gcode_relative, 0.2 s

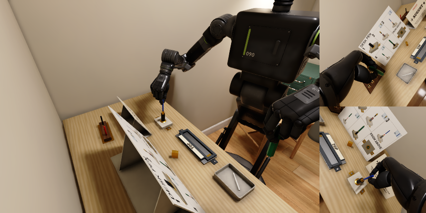R 357 -297 141, 3 0 -100, 96 28 3, 0, tips 16 37 124, 16 55 125, 7 44 65, -10 42 58, -22 41 52. L 462 211 325, 0 0 -100, -81 59 0, 7, tips 15 -35 124, 24 -57 125, 7 -56 125, -11 -43 56, -22 -42 50. Base. Camera 874 251 633, -55 -61 -57, -73 69 -3

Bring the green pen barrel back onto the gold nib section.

T1 G91 G1 X0.0 Y0.3 Z-3.3 A0.0 B0.0 C0.0 S0.1
T2 G91 G1 X0.0 Y0.0 Z0.0 A0.0 B0.0 C0.0 S0.0
